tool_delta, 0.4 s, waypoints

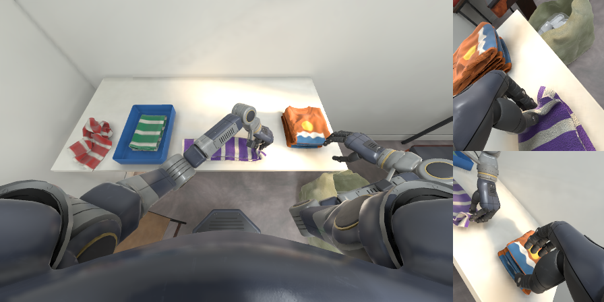R 386 489 262, -19 93 32, -46 -37 80, 44, tips 15 17 125, 21 76 125, 4 76 126, -13 77 122, -28 79 109. L 157 627 352, -8 100 0, -100 -8 1, 5, tips 13 -31 126, 21 -50 125, 4 -52 127, -12 -48 122, -28 -49 109. Base. Head 0 62. Camera 666, 0 88 47, 100 0 0

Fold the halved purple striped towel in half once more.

R500500500500500500501m500500500 L500504492501500500495t504475492i499510496m501508496r500501499l500499500 B500500500
